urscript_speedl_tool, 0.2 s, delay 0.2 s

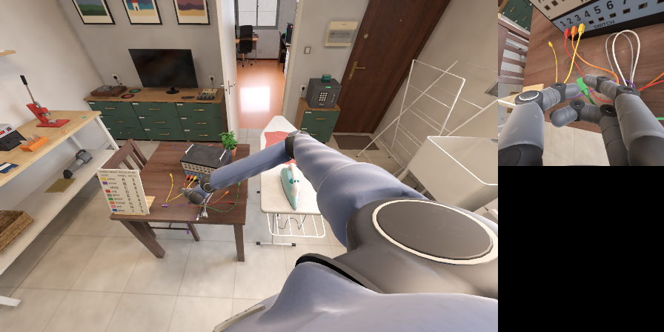R -356 861 651, -42 70 58, 82 56 -9, 0, tips 0 -13 166, 15 12 176, -15 -25 119. Base. Camera 1731, 0 69 72, 100 0 0

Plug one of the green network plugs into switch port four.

speedl(in_tool([0.033, -0.024, 0.132, -0.24, 0.49, 1.03]), a=5)
rq_move(255)
set_thumb([0.000, 0.000, 0.000])
set_index([0.000, 0.000, 0.000])
set_middle([0.000, 0.000, 0.000])
set_base([0.000, 0.000, 0.00])
